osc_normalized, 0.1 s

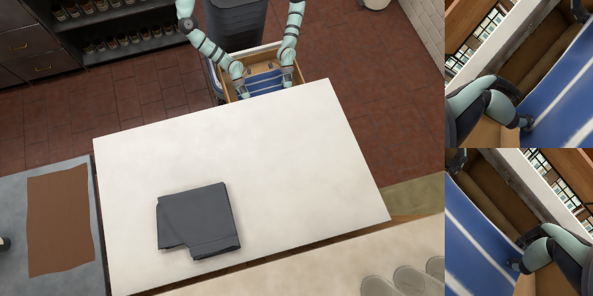R 583 -93 732, 36 4 -93, 93 11 36, 21, tips 13 24 104, 18 58 105, 3 57 105. L 581 114 731, 35 -4 -94, -93 11 -35, 35, tips 13 -16 105, 18 -63 105, 3 -64 105. Base. Camera 1134 -327 1943, -28 4 -96, 25 97 -4

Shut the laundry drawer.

[-0.006, -0.001, 0.007, 0.000, 0.000, 0.000, -0.29, 0.006, -0.033, -0.005, 0.000, 0.024, 0.000, 0.000, 0.024, 0.000, -0.004, 0.000, 0.005, 0.000, 0.000, 0.000, -0.39, 0.000, 0.000, 0.000, 0.000, 0.000, 0.000, 0.000, 0.000, 0.000, 0.000, 0.000, 0.000]
